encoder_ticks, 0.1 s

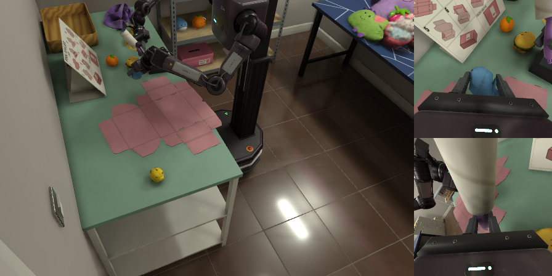R joints 69 72 -90 98 -28 40 -88, 509 -190 937, 18 87 -45, 65 -45 -61, 20. L joints 41 14 -38 88 -62 -44 -138, 591 -56 926, 45 -51 -73, -87 -45 -22, 59. Torso joints 722. Base. Camera 849 1379 2015, -29 -59 -75, -92 40 4
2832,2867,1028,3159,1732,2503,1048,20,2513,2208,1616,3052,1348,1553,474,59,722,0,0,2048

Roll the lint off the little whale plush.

2854,2902,1022,3111,1683,2579,999,0,2562,2123,1603,2847,1391,1557,490,57,721,0,0,2048
